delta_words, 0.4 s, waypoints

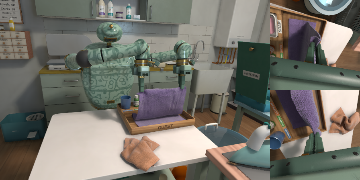R 43 283 839, 5 98 -17, 31 -17 -94, 4. L 272 284 910, 6 98 -16, 32 -17 -93, 6. Base. Camera 495, 1 32 95, 100 -4 0

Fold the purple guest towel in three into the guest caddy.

R right 13 down 67 near 40 tipaway 8 tipleft 3 close 4 L right 13 down 67 near 40 tipaway 8 tipleft 2 open 1 B500500500
